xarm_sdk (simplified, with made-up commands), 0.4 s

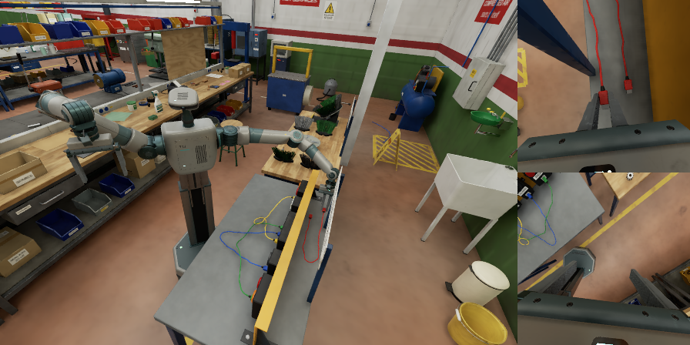R 455 -380 632, 0 0 -100, 0 -100 0, 128. L 495 776 92, 21 -16 -97, -66 -75 -2, 21. Base. Camera 1347 -127 1210, -73 34 -59, 38 92 5
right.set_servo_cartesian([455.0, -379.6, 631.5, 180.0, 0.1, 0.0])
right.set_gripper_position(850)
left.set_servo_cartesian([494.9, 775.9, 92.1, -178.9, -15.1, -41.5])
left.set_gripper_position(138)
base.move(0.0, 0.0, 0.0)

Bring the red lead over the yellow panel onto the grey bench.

right.set_servo_cartesian([455.1, -379.8, 631.5, 180.0, 0.1, 0.0])
left.set_servo_cartesian([470.4, 794.8, 197.5, -179.0, -15.2, -41.6])
left.set_gripper_position(0)
